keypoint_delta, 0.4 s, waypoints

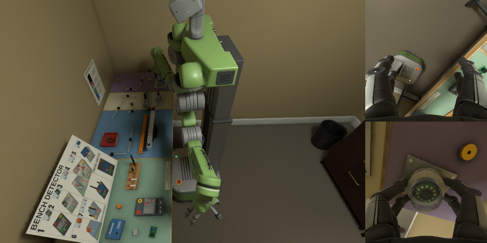R -200 942 1314, 0 100 0, -41 0 91, 65, tips 20 -40 146, 18 41 146, -18 40 146, -18 -40 146. L 80 870 260, 0 100 0, -83 0 -56, 126, tips 18 74 147, 18 -74 147, -18 -74 147, -18 74 147. Base. Camera 974, -1 74 67, 100 1 0

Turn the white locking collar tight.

R500500500502501496497500504t500498500i500501500m500501500r500498500 L500500500499500500499500500
